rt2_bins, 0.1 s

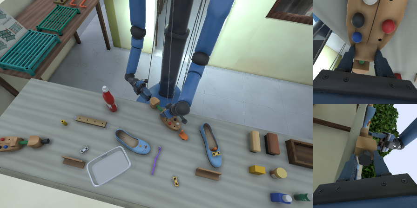R 365 -36 28, 51 86 0, -36 21 91, 40. L 453 115 53, -23 -39 -89, 86 -51 1, 48. Base. Camera 941 181 980, -49 -13 -86, -34 94 5

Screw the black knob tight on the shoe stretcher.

0 128 128 128 107 92 130 148 128 128 128 128 128 128 152 128 128 128
